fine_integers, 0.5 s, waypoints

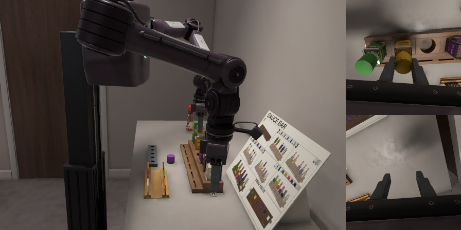R 386 -378 1057, 0 0 -100, -15 -99 0, 50. L 339 205 1006, 0 0 -100, 2 -100 0, 30. Base. Camera 336 -1091 1432, -9 96 -27, 99 10 3
38564,-37778,105702,31307,-2341,-40,5032,33892,20539,100637,-31376,-282,22,3045,0,0,0

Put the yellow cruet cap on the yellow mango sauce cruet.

38608,-37749,105715,31318,-2341,-43,5032,33849,20477,100379,-26481,16927,-2,0,3,2,2
